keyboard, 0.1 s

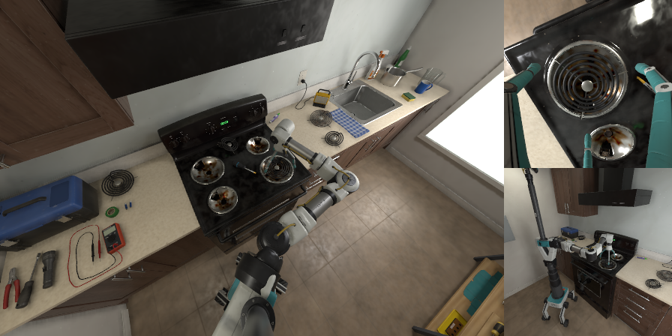R 164 884 628, 0 100 -2, -94 1 35, 175, tips 0 -107 193, 93 54 194, -95 55 191. Base. Head -60 56. Camera 961, 0 83 55, 100 0 0

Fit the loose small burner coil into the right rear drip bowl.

> middle 0 -1 -1
